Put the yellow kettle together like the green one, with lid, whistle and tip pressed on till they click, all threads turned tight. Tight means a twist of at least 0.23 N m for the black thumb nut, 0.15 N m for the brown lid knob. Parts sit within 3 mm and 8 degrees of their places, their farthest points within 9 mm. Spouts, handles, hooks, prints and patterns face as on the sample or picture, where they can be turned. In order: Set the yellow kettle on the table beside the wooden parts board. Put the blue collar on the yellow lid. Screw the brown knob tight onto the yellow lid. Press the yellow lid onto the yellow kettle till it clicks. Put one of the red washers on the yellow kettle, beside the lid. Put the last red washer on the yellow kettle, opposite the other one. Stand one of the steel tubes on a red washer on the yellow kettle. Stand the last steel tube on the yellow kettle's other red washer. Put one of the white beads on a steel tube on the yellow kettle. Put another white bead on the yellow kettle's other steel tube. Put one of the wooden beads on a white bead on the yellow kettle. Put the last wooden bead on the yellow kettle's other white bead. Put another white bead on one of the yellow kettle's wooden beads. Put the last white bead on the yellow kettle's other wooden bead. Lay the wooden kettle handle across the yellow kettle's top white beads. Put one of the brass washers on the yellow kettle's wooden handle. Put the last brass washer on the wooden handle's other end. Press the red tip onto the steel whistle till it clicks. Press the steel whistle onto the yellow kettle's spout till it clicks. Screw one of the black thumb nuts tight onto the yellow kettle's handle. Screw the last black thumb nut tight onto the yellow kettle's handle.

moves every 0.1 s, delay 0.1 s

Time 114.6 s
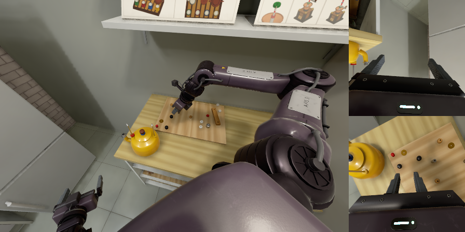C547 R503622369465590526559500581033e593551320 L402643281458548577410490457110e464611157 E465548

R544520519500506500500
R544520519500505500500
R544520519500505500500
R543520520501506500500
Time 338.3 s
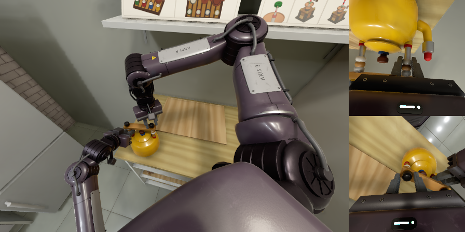C548 R471615336500600500411500455033e542525335 L440631340520557579403500525022e451626218 E465548

R511476500e511482492
R523473502e522479489 L500499499
R535476503e533483488
R544482504e539490488 L501499497
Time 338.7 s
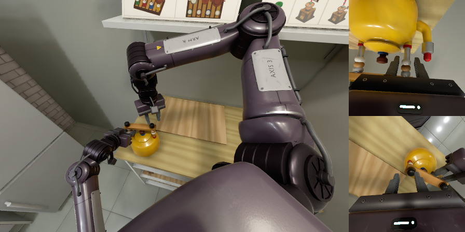C548 R476606337500600500410500455045e549519331 L441631340520558579403500524037e451626218 E465548

R543485505e539497489 L499499492
R537487504e533503491 L496499486
R526491502e522502493 L494499477
R515494500e511498494 L492499470500500500523
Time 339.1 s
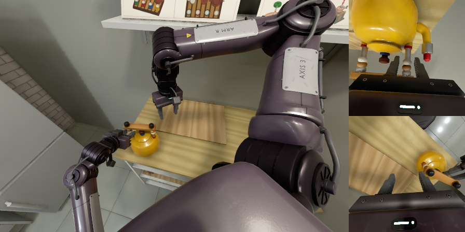C548 R494599339499600500411499455059e566517326 L440631337519558579403500524037e451627216 E465548

R506497499 L491495464
L491492462
R500499499 L491491463
L492491465e485502482
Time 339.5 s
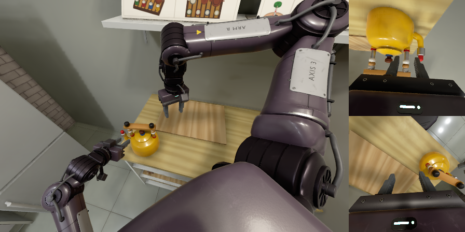C547 R498597340500600499411500455059e570517325 L436629323519558580403499524041e455628209 E465548

L494492474e478501482
L496495484e483500488
L499497492e491500495
hold
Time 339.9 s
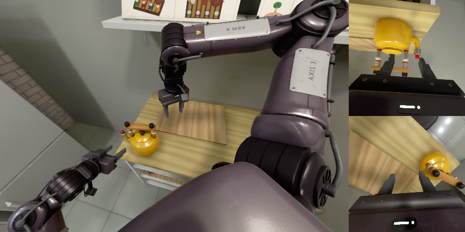C547 R498597340500600500410500455059e570517325 L433626312519558580403499524060e449628202 E465548

hold
hold
hold
hold
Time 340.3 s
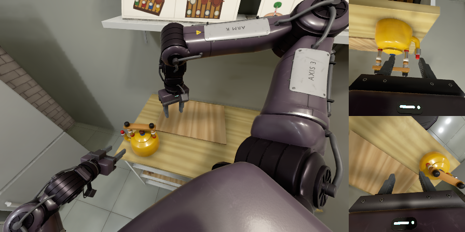C547 R498598340500600500411500455059e570517325 L433626311519558579403499524060e449628201 E465548

L499499499
L498499499
hold
hold
L500499498
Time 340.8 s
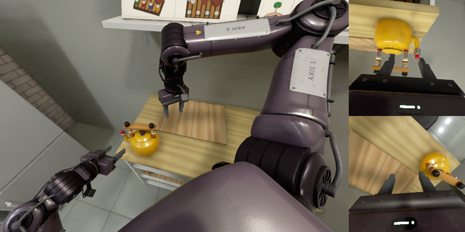C548 R498598340500600500411500455059e570517325 L433626311519558579403499524060e448628201 E465548

hold
hold
hold
hold
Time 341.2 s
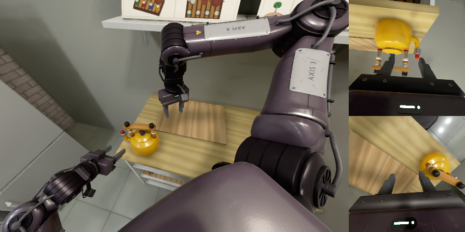C547 R498597340500600500411500455059e570517325 L433626311519558579403499524060e448628201 E465548

hold
hold
hold
hold
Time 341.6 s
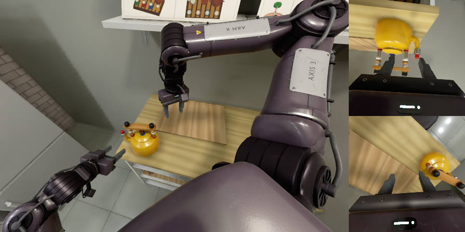C547 R498598340500600500411500455059e570517325 L433626311519558579403499524060e448628201 E465548

done
